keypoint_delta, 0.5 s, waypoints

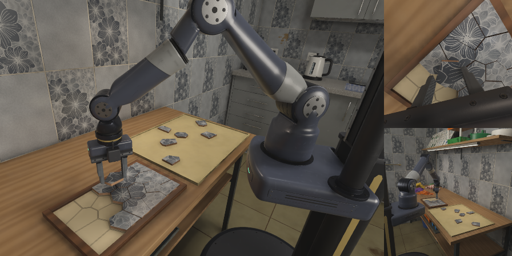R -202 412 524, 1 100 1, 85 -1 53, 53. Base. Camera 479, 3 41 91, 100 -8 0

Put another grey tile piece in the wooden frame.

R482520444503500505497500495 B500500500
